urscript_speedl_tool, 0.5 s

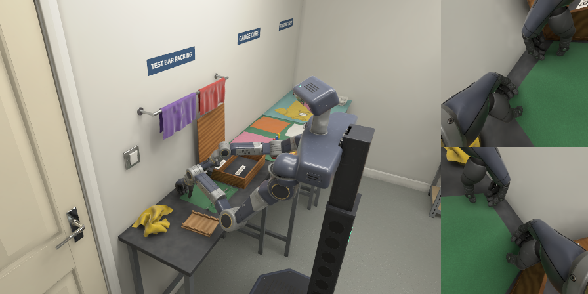R -89 1013 1450, -2 100 0, -100 -2 9, 27, tips 15 26 124, 21 68 125, 4 68 125, -12 69 122, -28 71 110. L -167 1013 1326, -1 100 2, 57 2 -82, 28, tips 15 -25 124, 21 -68 125, 4 -68 125, -12 -68 122, -27 -71 109. Base. Camera 1831, 1 48 88, 100 -1 0

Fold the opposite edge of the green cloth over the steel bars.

speedl(in_tool([-0.001, 0.000, 0.007, 0.00, 0.00, 0.00]), a=5) # right
rq_move(183) # right
set_thumb([0.000, 0.000, 0.000]) # right
set_index([0.000, 0.000, 0.000]) # right
set_middle([0.000, 0.000, 0.000]) # right
set_ring([0.000, 0.000, 0.000]) # right
set_little([0.000, 0.000, 0.000]) # right
speedl(in_tool([0.001, -0.001, 0.007, 0.00, 0.00, 0.00]), a=5) # left
rq_move(181) # left
set_thumb([0.000, 0.000, 0.000]) # left
set_index([0.000, 0.000, 0.000]) # left
set_middle([0.000, 0.000, 0.000]) # left
set_ring([0.000, 0.000, 0.000]) # left
set_little([0.000, 0.000, 0.000]) # left
set_base([0.000, 0.000, 0.000])
